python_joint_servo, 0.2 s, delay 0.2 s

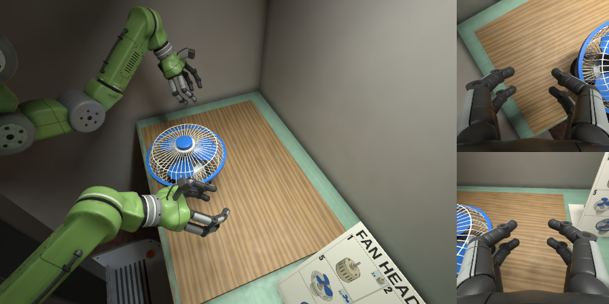R joints -23 -68 63 115 145 68 -90, 438 -108 985, 81 9 -57, 11 -99 0, 50, tips 18 -33 147, 18 33 146, -18 33 147, -18 -33 147. L joints 30 -18 75 68 79 -142 96, 505 331 988, 38 -23 -90, -51 -86 0, 60, tips 18 38 147, 18 -38 147, -18 -38 147, -18 38 147. Torso joints 703. Base. Camera 375 -378 1505, 22 60 -76, 93 -36 -1
right.servo_j([-0.406, -1.180, 1.106, 2.007, 2.531, 1.187, -1.564])
right.gripper.move(0.050)
right.move_thumb(0.018, -0.033, 0.147)
right.move_index(0.018, 0.033, 0.146)
right.move_middle(-0.018, 0.033, 0.147)
right.move_ring(-0.018, -0.033, 0.147)
left.servo_j([0.521, -0.311, 1.311, 1.183, 1.386, -2.476, 1.680])
left.gripper.move(0.060)
left.move_thumb(0.018, 0.038, 0.147)
left.move_index(0.018, -0.038, 0.147)
left.move_middle(-0.018, -0.038, 0.147)
left.move_ring(-0.018, 0.038, 0.147)
torso.move(0.703)
base.move(0.000, 0.000, 0.000)

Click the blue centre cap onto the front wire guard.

right.servo_j([-0.408, -1.180, 1.107, 2.007, 2.528, 1.188, -1.562])
left.servo_j([0.537, -0.322, 1.314, 1.187, 1.396, -2.482, 1.664])
left.move_thumb(0.018, 0.037, 0.147)
left.move_index(0.018, -0.037, 0.147)
